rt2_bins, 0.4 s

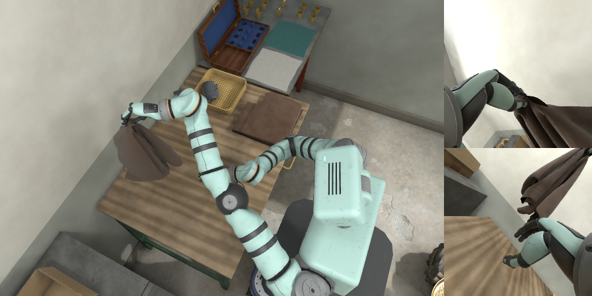R 494 -30 1004, 46 12 -88, 85 23 47, 43, tips 12 11 104, 18 68 105, 3 67 105. L 685 39 1388, 59 40 -70, -58 -40 -71, 0, tips 11 -30 105, 18 -41 105, 4 -44 107. Base. Camera 162 379 2148, 26 -43 -86, -89 -45 -5

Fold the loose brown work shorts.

0 128 128 128 128 128 128 117 128 128 128 128 128 128 128 128 128 120 128 134 128 129 128 255 128 128 128 128 128 128 128 128 128 128 128 128
